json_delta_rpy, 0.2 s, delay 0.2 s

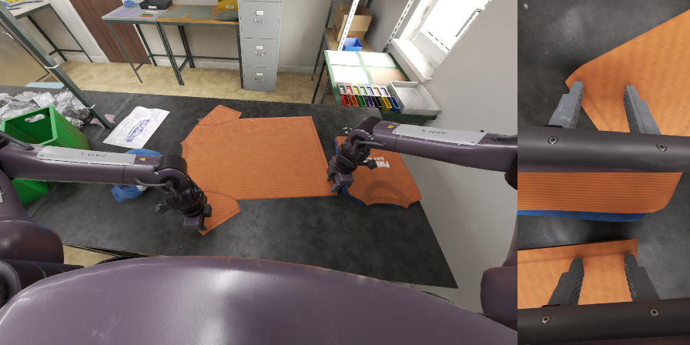R 507 -255 26, 0 0 -100, -99 -13 0, 44. L 305 224 26, 0 0 -100, 99 14 0, 44. Base. Head 6 56. Camera 126 7 643, 55 6 -83, 10 -99 0

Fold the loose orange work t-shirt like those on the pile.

{"right": {"position": {"x": 0.1, "y": 0.0, "z": -1.2}}, "left": {"position": {"x": 0.2, "y": -0.1, "z": -1.2}}}
